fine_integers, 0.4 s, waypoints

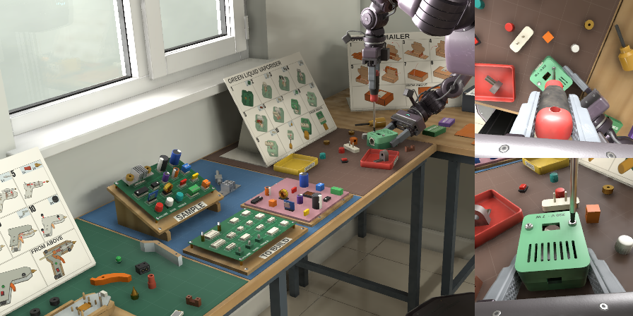R 455 -69 757, 21 87 -45, 97 -23 -1, 66. L 488 -43 945, -1 0 -100, 43 -90 -1, 31. Base. Camera -827 1508 1478, 75 -56 -36, -62 -78 -6
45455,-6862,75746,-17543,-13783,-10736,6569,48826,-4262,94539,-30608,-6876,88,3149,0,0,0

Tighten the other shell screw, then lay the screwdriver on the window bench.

45485,-6866,75774,-17536,-13798,-10726,5568,49004,-4407,94270,-30828,5723,-39,2187,-10,7,1
